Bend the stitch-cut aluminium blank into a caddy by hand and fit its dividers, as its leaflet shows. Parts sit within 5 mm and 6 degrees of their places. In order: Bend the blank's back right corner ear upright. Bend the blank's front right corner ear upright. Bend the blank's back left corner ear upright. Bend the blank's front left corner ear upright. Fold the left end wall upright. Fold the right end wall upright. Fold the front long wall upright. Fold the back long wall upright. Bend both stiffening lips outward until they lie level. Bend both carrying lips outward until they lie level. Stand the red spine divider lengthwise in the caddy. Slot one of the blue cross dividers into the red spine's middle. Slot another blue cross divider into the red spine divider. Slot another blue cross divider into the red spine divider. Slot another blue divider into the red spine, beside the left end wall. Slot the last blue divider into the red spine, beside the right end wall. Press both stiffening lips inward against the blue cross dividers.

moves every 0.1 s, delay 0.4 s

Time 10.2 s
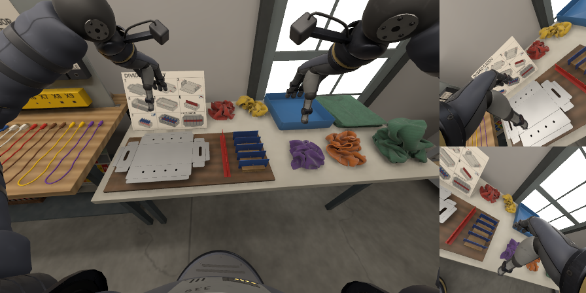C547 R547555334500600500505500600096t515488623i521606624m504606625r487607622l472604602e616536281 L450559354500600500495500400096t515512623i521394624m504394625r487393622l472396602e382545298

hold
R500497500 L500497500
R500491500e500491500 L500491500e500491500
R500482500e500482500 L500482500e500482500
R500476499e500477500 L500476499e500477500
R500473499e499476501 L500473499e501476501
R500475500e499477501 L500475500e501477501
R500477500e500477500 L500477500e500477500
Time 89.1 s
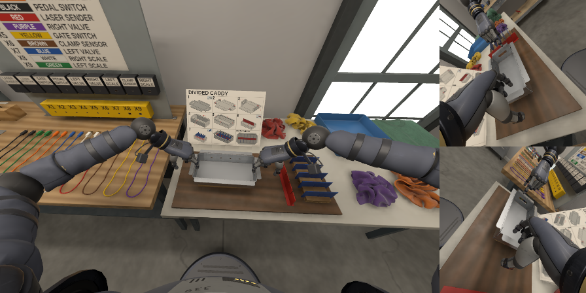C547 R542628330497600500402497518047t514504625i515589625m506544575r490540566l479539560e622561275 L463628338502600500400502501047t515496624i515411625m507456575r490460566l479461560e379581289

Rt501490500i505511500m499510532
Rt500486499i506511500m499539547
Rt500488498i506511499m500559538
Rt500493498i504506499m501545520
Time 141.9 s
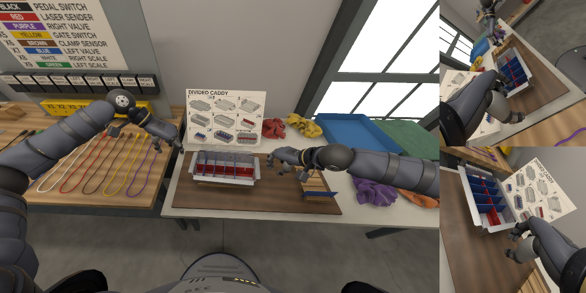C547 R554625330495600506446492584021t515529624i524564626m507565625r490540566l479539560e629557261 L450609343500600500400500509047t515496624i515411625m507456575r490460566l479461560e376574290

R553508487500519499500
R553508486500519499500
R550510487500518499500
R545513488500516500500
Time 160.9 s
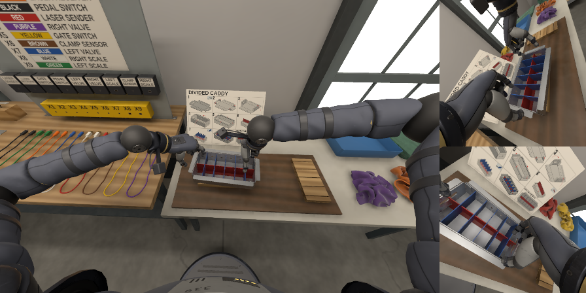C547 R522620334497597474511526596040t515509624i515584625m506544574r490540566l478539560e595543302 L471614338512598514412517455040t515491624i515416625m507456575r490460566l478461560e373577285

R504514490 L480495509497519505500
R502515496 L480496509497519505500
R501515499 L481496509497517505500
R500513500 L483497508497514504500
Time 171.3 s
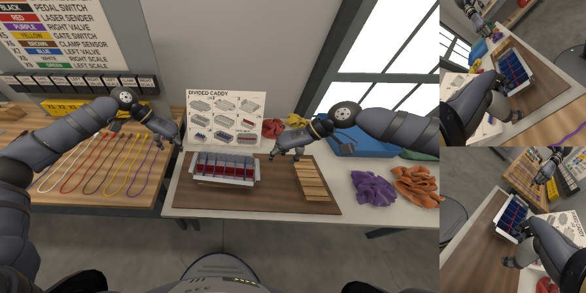C547 R553610331500600500401500515040t515509624i515584626m506543574r491540565l479539560e625548269 L450610347500600500401500515040t515491624i515416625m507456575r490460566l478461560e378571293

hold
hold
hold
hold
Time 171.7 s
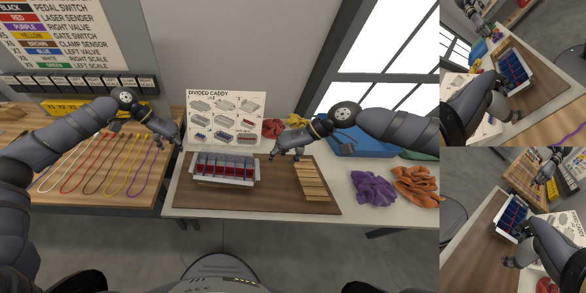C547 R553610331500600500401500515040t515509624i515584626m506543574r491540565l479539560e625548269 L450610347500600500401500515040t515491624i515416625m507456575r490460566l478461560e378571293

done
